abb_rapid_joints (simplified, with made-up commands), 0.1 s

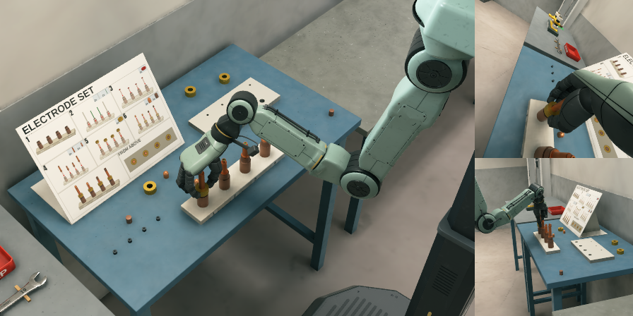R joints -17 8 108 25 -88 -39, 517 243 88, 0 0 -100, 48 88 0, 24, tips 12 33 148, 32 75 149, 9 79 150, -13 50 72. Torso joints 734. Base. Camera -242 1038 1402, 42 -53 -74, -78 -63 0
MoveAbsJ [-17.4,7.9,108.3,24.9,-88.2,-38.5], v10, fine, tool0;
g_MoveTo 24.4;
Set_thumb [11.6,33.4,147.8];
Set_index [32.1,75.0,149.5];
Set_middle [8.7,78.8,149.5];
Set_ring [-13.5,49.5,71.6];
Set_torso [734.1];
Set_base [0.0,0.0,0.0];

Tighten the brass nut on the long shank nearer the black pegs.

MoveAbsJ [-19.1,6.2,110.6,19.4,-85.0,-29.0], v300, fine, tool0;
g_MoveTo 9.4;
Set_thumb [25.9,64.2,138.0];
Set_index [28.4,61.7,144.9];
Set_middle [7.8,64.3,144.1];
Set_ring [-13.5,50.0,69.6];
